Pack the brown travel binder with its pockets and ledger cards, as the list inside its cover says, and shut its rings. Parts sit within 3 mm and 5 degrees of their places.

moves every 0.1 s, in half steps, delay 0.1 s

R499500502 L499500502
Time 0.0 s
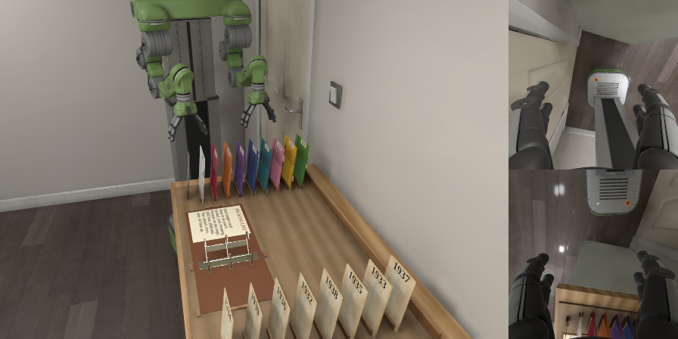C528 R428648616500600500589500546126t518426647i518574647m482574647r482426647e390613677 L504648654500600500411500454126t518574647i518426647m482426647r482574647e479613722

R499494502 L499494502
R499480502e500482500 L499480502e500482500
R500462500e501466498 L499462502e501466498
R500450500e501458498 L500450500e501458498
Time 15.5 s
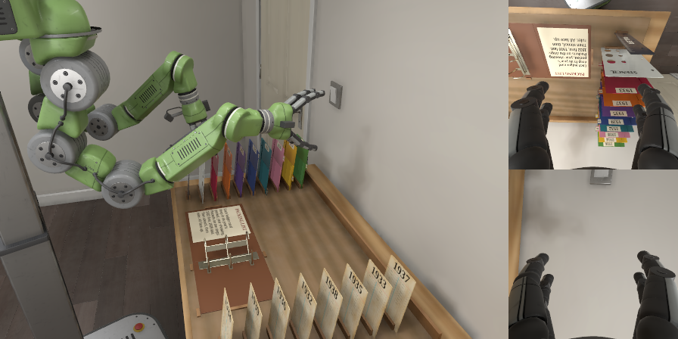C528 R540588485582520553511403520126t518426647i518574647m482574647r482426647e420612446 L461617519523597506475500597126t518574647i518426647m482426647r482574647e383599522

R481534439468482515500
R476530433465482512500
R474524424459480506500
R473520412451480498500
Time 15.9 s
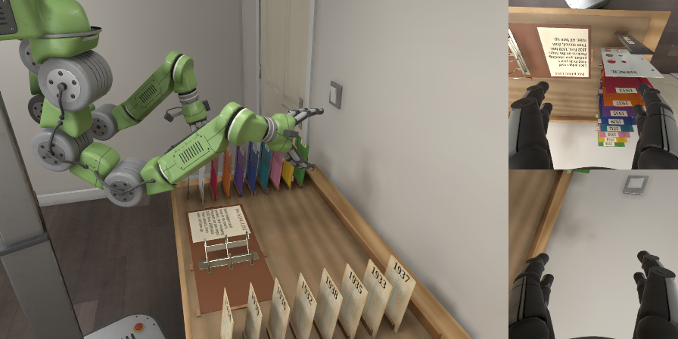C528 R536596471572541556516412544126t518426647i518574647m482574647r482426647e424609443 L461617519523597506475500597126t518574647i518426647m482426647r482574647e382599522

R472518399441480491500
R469514389433478488500
R465510384433478488500
R463506390436480490500
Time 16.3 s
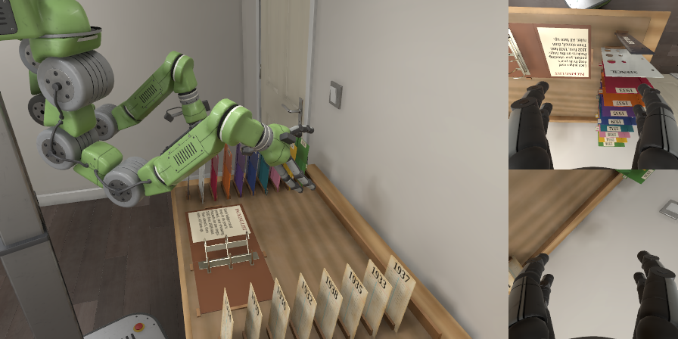C528 R530600449567558545501438578126t518426647i518574647m482574647r482426647e426606439 L461617519523597506475500597126t518574647i518426647m482426647r482574647e383599522

R463504402442480492500
R465500413446482494500
R465500423453484497500
R469498433460484499500
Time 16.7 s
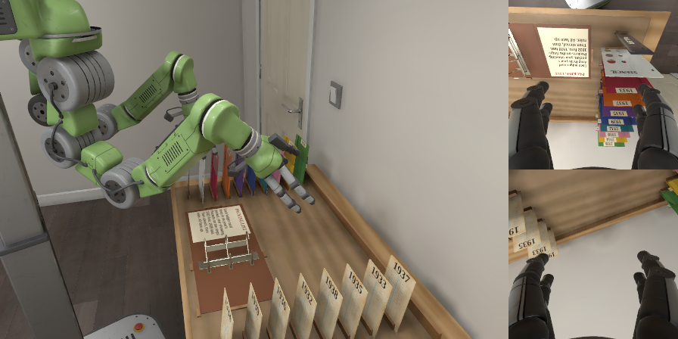C528 R523601429566570529486473595126t518426647i518574647m482574647r482426647e427605436 L461617519523597506475500597126t518574647i518426647m482426647r482574647e382599522

R471498444466486501500
R476498454472490502500
R478498465479492503500
R483496476486496500500
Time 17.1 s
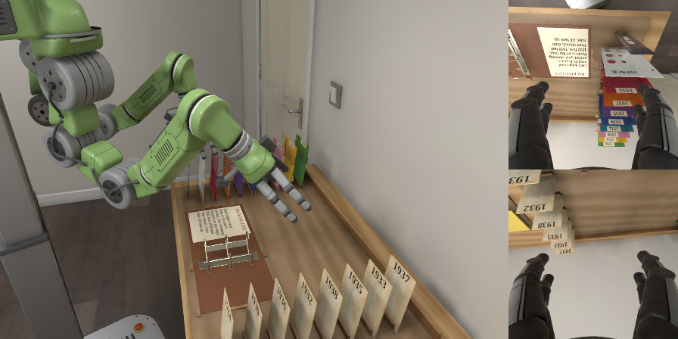C528 R518601417563575519477495597126t518426647i518574647m482574647r482426647e427604433 L461617519523597506475500597126t518574647i518426647m482426647r482574647e383599522

R489496488493498500500
hold
R498498499499500502500
R497500501
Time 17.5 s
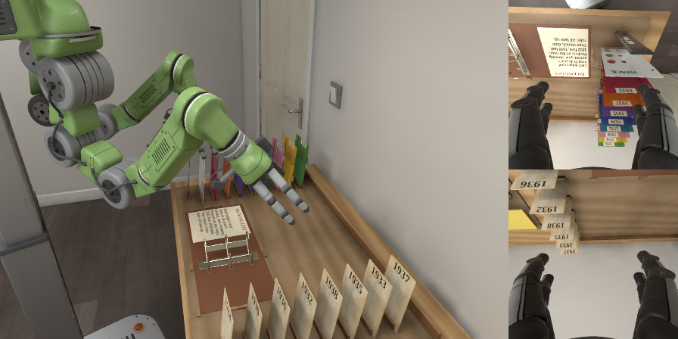C528 R516601415562576516475500597126t518426647i518574647m482574647r482426647e427604433 L461617519523597506475500597126t518574647i518426647m482426647r482574647e383599522

hold
hold
Rt500495498i500505498m500505498r500495498
Rt500486492i500514493m500514493r500486493
Rt500478485i500523486m500523486r500477486
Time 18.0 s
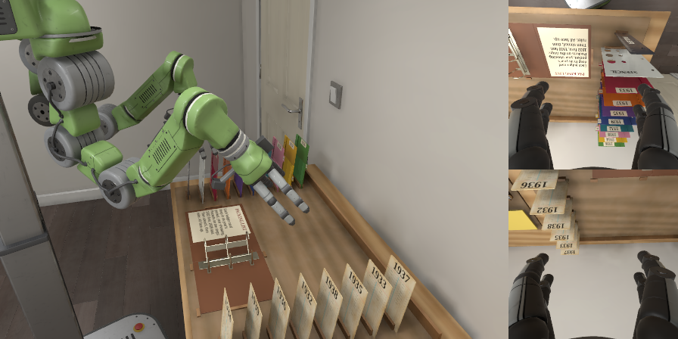C528 R516601415562577516475500597126t518425646i518575646m482575646r482425646e427604433 L461617519523597506475500597126t518574647i518426647m482426647r482574647e383599522

Rt500478483i500523484m500523484r500477484
Rt500486488i500516488m500516488r500484488
hold
Rt500499498
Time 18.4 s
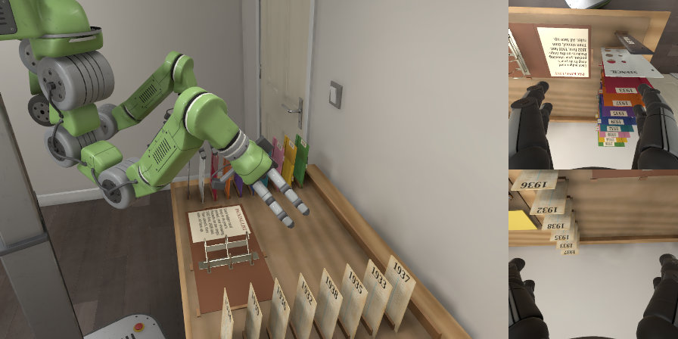C528 R516601415562577516475500597126t518400629i518599631m482599631r482401631e427604433 L461617519523597506475500597126t518574647i518426647m482426647r482574647e383599522

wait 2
Lt500505498i500495498m500495498r500505498
Lt500514492i500486493m500486493r500514493
Lt500523485i500477486m500477486r500523486
Lt500521483i500477484m500477484r500523484
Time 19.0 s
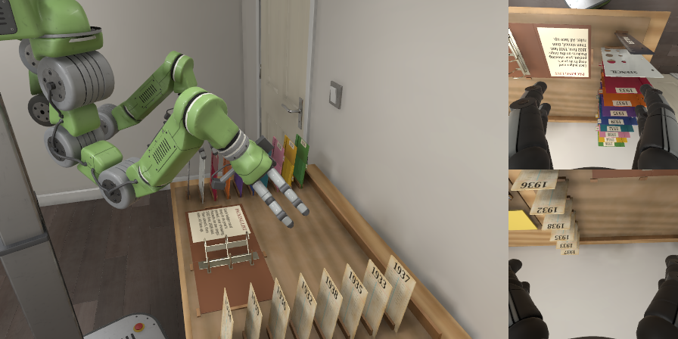C528 R516601415562577516475500597126t518400627i518602629m482602629r482398629e427604433 L461617519523597506475500597126t518580644i518421644m482421644r482579644e383599522

Lt500514488
Lt500505494
hold
hold
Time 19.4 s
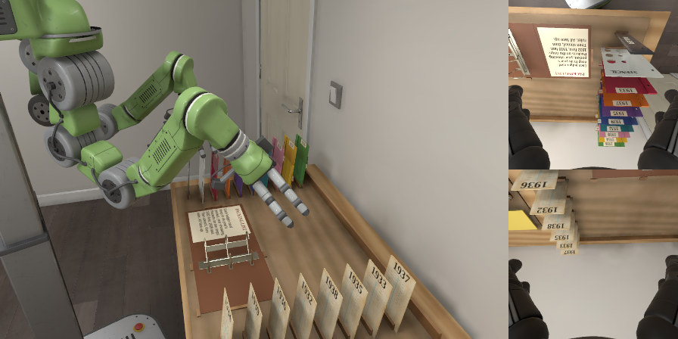C528 R516601415562577516475500597126t518400627i518602629m482602629r482398629e427604433 L461617519523597506475500597126t518601627i518399629m482399629r482601629e383599522

R494506491t500503503i500497502m500497502r500503502 L495498514t500498502i500503502m500503502r500497502
R489516478499500497500t500509508i500491506m500491506r500509506 L493496532501500498500t500492507i500510506m500510506r500490506e490496510
R479534459t500512510i500487508m500487508r500513508 L488492557501500496500t500488510i500513508m500513508r500487508e479490520
R470548445501500496500t500512510i500488508m500488508r500512508 L485490579502500494500t500488509i500513508m500513508r500487508e473488525
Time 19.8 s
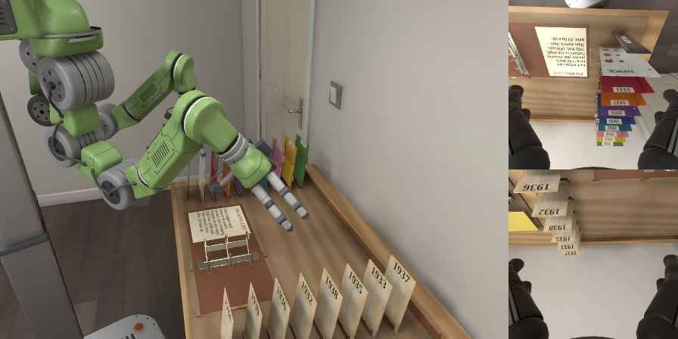C528 R516603412562577516475500597126t518403631i518599631m482599631r482401631e426605433 L461617522523597506475500597126t518598630i518402631m482402631r482598632e382599523

R456558436t500512509i500489507m500489507r500511507 L482488597502500494500t500488509i500511508m500511508r500489508e475492529
R447560435501500496500t500512508i500489507m500489507r500511507 L483488607503500492500t500496503i500505504m500505504r500495504e480494530
R437556450501502496500t500512506i500487508m500487508r500513508e482516502 L482486611503500492500t500493503i500513506m500513506r500487506e487500530
R429550469t500510504i500488506m500488506r500512506e452522528 L482486611503498492500t500500499i500503502m500503502r500497502e491500530
